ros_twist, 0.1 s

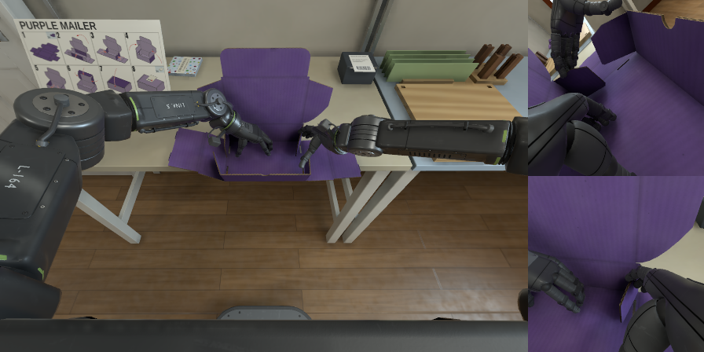R 538 -94 894, -5 66 -75, 98 -11 -17, 81, tips 13 -31 89, 20 109 90, 2 111 90, -10 111 88, -26 105 70. L 577 35 833, 1 -1 -100, -8 100 -2, 81, tips 13 7 104, 17 -87 105, 4 -89 104, -10 -90 103, -23 -86 87. Base. Head 0 55. Camera 122 0 1372, 57 0 -82, 0 -100 0

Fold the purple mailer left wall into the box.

right_twist: {linear: {x: 0.003, y: 0.003, z: -0.001}, angular: {x: 0.00, y: 0.00, z: 0.00}}
right_gripper: {position: 0.081}
right_thumb: {thumb_x: 0.000, thumb_y: 0.000, thumb_z: 0.000}
right_index: {index_x: -0.013, index_y: -0.005, index_z: 0.001}
right_middle: {middle_x: 0.000, middle_y: 0.000, middle_z: 0.000}
right_ring: {ring_x: 0.000, ring_y: 0.000, ring_z: 0.000}
right_little: {little_x: 0.000, little_y: 0.000, little_z: 0.000}
left_twist: {linear: {x: 0.000, y: 0.000, z: 0.000}, angular: {x: 0.00, y: 0.00, z: 0.00}}
left_gripper: {position: 0.081}
left_thumb: {thumb_x: 0.000, thumb_y: 0.000, thumb_z: 0.000}
left_index: {index_x: 0.000, index_y: 0.000, index_z: 0.000}
left_middle: {middle_x: 0.000, middle_y: 0.000, middle_z: 0.000}
left_ring: {ring_x: 0.000, ring_y: 0.000, ring_z: 0.000}
left_little: {little_x: 0.000, little_y: 0.000, little_z: 0.000}
cmd_vel: {linear: {x: 0.000, y: 0.000}, angular: {z: 0.00}}
head: {pan: 0.00, tilt: 0.00}
